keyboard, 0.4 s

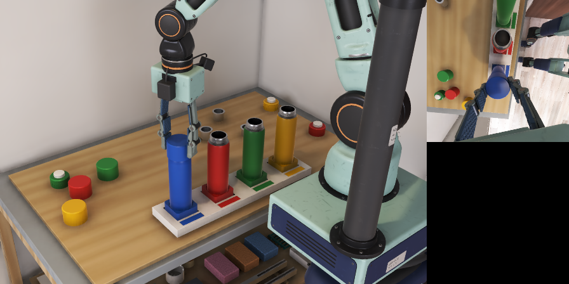R -66 644 1059, 0 100 1, 85 1 -52, 54. Base. Camera 864, 1 52 86, 100 -1 0

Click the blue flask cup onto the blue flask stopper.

> r4 q1 x8
